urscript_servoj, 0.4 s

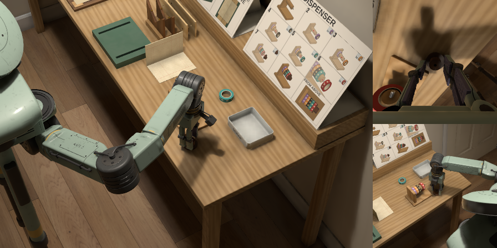R joints 79 108 -87 112 -72 86 95, 650 -161 34, 1 1 -100, -89 -46 -1, 41. Torso joints 542. Base. Camera -11 -1215 1571, 34 55 -76, 85 -53 -1
servoj([1.3742, 1.8797, -1.5161, 1.9462, -1.2606, 1.4986, 1.6588])
rq_move(168)
set_torso([0.542])
set_base([0.000, 0.000, 0.0000])

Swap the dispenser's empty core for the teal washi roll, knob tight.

servoj([1.4450, 1.8065, -1.4257, 1.8901, -1.1508, 1.4557, 1.6289])
rq_move(123)
set_base([0.000, 0.000, -0.0006])
